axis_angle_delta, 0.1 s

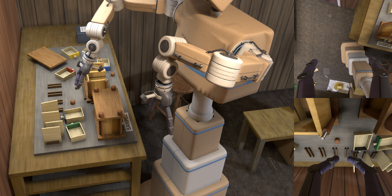R 502 -374 152, 41 -10 -91, 28 96 2, 20, tips 0 -18 146, 0 19 146. L 360 196 322, 0 0 -100, 0 -100 0, 126, tips 0 75 146, 0 -74 147. Base. Camera 918 1053 1205, -40 -69 -61, -88 47 4

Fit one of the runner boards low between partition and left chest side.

right position: 2.5 0.4 -0.2; rotation: -0.14 -0.64 0.75 4.0; gripper: 0.8; thumb: 0.0 0.3 -0.1; index: 0.0 -0.4 -0.1
left position: 0.0 0.0 0.0
base: 0.0 0.0 0.0
